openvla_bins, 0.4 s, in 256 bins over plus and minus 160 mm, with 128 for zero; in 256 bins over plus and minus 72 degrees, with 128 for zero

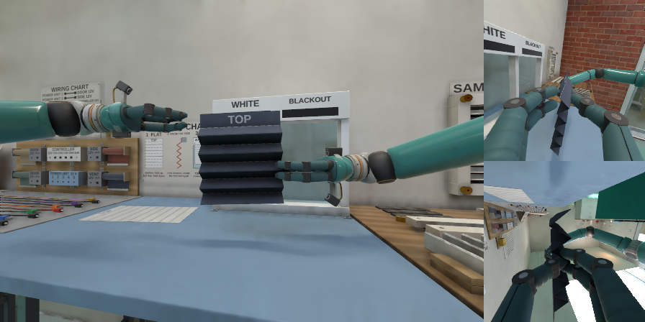R 85 19 393, -99 2 -11, 11 10 -99, 0, tips 0 -3 143, 12 2 144, -12 1 145. L -141 -95 405, 100 -3 8, 7 -8 -99, 19, tips 0 18 145, 12 -17 147, -12 -18 146. Base. Head 0 0. Camera 982, 0 -100 0

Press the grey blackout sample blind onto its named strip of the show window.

128 128 128 128 128 128 0 128 128 128 128 128 128 128 128 128 128 128 128 128 128 128 39 128 128 128 128 128 128 128 128 128 155 84 131 128 128
